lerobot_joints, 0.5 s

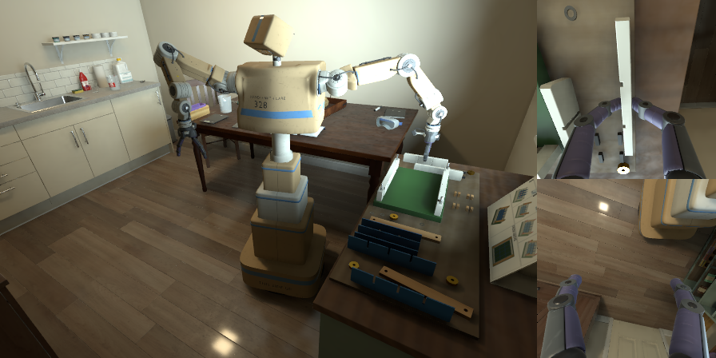R joints -38 136 19 129 -46 9 67, 296 -366 148, 0 0 -100, 0 100 0, 126, tips 0 -74 146, 0 74 147. L joints 40 113 -127 75 -4 33 59, -80 726 50, 0 0 -100, -97 25 0, 7, tips 0 13 145, 0 -11 146. Torso joints 520. Base. Camera 1384 407 713, -82 -29 -49, -30 95 -6
{"right_j1.pos": -38.4, "right_j2.pos": 136.2, "right_j3.pos": 18.9, "right_j4.pos": 129.2, "right_j5.pos": -46.1, "right_j6.pos": 9.5, "right_j7.pos": 66.9, "right_grip.pos": 100, "right_thumb_x.pos": 0.0, "right_thumb_y.pos": -74.4, "right_thumb_z.pos": 146.1, "right_index_x.pos": 0.0, "right_index_y.pos": 73.6, "right_index_z.pos": 146.7, "left_j1.pos": 39.8, "left_j2.pos": 113.1, "left_j3.pos": -127.4, "left_j4.pos": 74.7, "left_j5.pos": -4.2, "left_j6.pos": 32.9, "left_j7.pos": 59.3, "left_grip.pos": 6, "left_thumb_x.pos": 0.0, "left_thumb_y.pos": 12.8, "left_thumb_z.pos": 144.9, "left_index_x.pos": 0.0, "left_index_y.pos": -11.1, "left_index_z.pos": 146.0, "t1.pos": 519.9, "forward.pos": 0.0, "left.pos": 0.0, "turn_left.pos": 0.0}

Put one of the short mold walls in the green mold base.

{"right_j1.pos": -38.4, "right_j2.pos": 136.2, "right_j3.pos": 18.9, "right_j4.pos": 129.1, "right_j5.pos": -46.1, "right_j6.pos": 9.5, "right_j7.pos": 66.7, "right_grip.pos": 100, "right_thumb_x.pos": 0.0, "right_thumb_y.pos": -74.4, "right_thumb_z.pos": 146.1, "right_index_x.pos": 0.0, "right_index_y.pos": 73.6, "right_index_z.pos": 146.8, "left_j1.pos": 27.5, "left_j2.pos": 121.3, "left_j3.pos": -110.0, "left_j4.pos": 84.1, "left_j5.pos": -10.8, "left_j6.pos": 33.5, "left_j7.pos": 59.1, "left_grip.pos": 0, "left_thumb_x.pos": 0.0, "left_thumb_y.pos": -13.5, "left_thumb_z.pos": 129.9, "left_index_x.pos": 0.0, "left_index_y.pos": 27.3, "left_index_z.pos": 119.7, "t1.pos": 520.0, "forward.pos": -0.2, "left.pos": 0.0, "turn_left.pos": 0.0}
